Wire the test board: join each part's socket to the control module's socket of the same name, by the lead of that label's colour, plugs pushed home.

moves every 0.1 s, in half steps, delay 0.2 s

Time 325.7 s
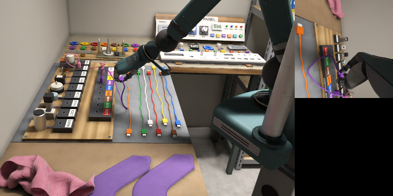C529 R484619492476580555408500460006t515531624i516560625m506545563e580509463

R502498580486530507500
R501496602481538511500
R503496614480544514500i501493498m500500501
R504496616480542514500t500509498i501491497
R505496618480542514500t501510498i502490497m500500499
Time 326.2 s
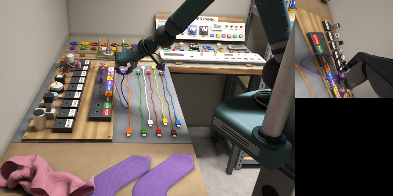C529 R485618513484586548401488489006t515531624i516560625m506545564e578511469

R507496617480542516500t501511497i502488496
R507496617481540518500t501513497i502487496
R507496619483538517500t501514496i502486495
R509496616483538519500
R509496616484538521500
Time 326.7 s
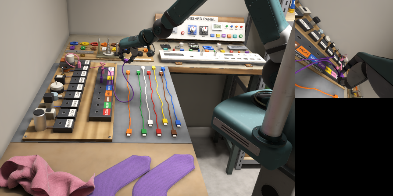C529 R485617540487592537406477526006t515532624i516559625m506545563e575515478

R509496616484536521500
R509498616484534521500
R508498614484534521500
R508496614485532523500
R505496613486532524500
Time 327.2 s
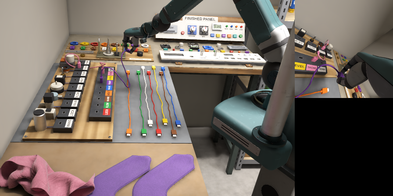C529 R487617573480594526429468562005t514532624i516559625m506545563e571524494

R502496610484532527500
R490496589481532530500
R476496562479530535500
R460494530478526538500
R450494508477524541500t502514495
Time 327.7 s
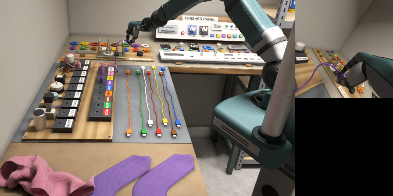C529 R485616596465592519456466583005t514532624i516559625m506545563e569534505

R445494497475522543500
R443496491475520541500
R443496489475518541500
R438504487473518542500
R426520478471514538500
